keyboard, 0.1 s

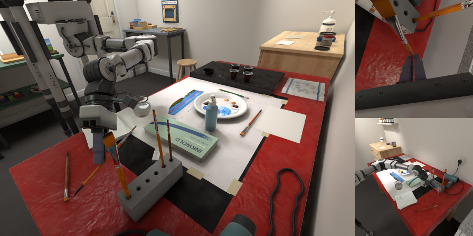R -200 305 283, 3 72 -69, 5 -69 -72, 5. Base. Camera 417, -2 56 83, 100 4 0

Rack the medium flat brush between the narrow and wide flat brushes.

> d5 r7 w5 i2 e3 l8 x5
